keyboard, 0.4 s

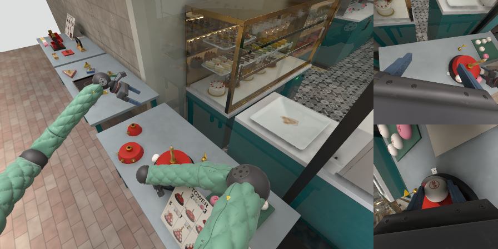R -73 921 511, 61 76 22, -65 65 -41, 55. L -287 626 883, 75 64 18, 23 0 -97, 110. Base. Camera 998, -1 69 72, 100 1 0

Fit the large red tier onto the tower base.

R> z15 L> f1 w1
